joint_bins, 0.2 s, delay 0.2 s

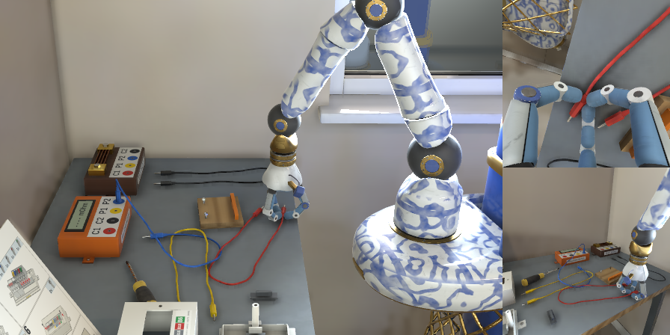R joints 32 19 1 133 -1 28 -8, 343 -170 3, 0 0 -100, 93 -37 0, 7, tips 0 -15 132, 7 5 129, -8 8 130. Torso joints 455. Base. Camera 757 1198 833, -22 -87 -44, -97 24 1

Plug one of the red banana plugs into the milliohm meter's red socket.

128 127 128 127 128 130 128 0 128 128 128 128 128 128 128 128 128 128 128 128 128
